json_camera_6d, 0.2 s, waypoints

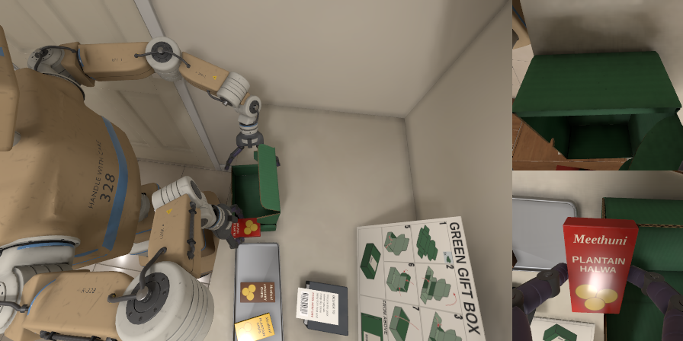R -47 177 710, 38 37 85, -4 -91 42, 51, tips 0 -34 146, 0 34 146. L -15 -11 843, 6 81 58, 100 -6 -1, 126, tips 0 94 132, 0 -92 136. Base. Camera 1670, -4 -41 -91
{"right": {"position": [-0.047, 0.177, 0.710], "rotation": [-0.925, 0.188, 0.330, -0.037, -0.909, 0.415], "gripper": 0.051, "thumb": [0.000, -0.034, 0.146], "index": [0.000, 0.034, 0.146]}, "left": {"position": [-0.015, -0.011, 0.843], "rotation": [-0.024, -0.580, 0.814, 0.998, -0.060, -0.013], "gripper": 0.126, "thumb": [0.000, 0.094, 0.132], "index": [0.000, -0.092, 0.136]}, "base": [0.000, 0.000, 0.000]}

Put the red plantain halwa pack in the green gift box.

{"right": {"position": [-0.016, 0.102, 0.760], "rotation": [-0.929, 0.180, 0.324, -0.032, -0.910, 0.412], "gripper": 0.037, "thumb": [0.000, -0.025, 0.145], "index": [0.000, 0.019, 0.143]}, "left": {"position": [-0.014, -0.005, 0.845], "rotation": [-0.027, -0.581, 0.813, 0.998, -0.067, -0.014], "gripper": 0.126, "thumb": [0.000, 0.081, 0.142], "index": [0.000, -0.078, 0.145]}, "base": [0.000, 0.000, 0.000]}
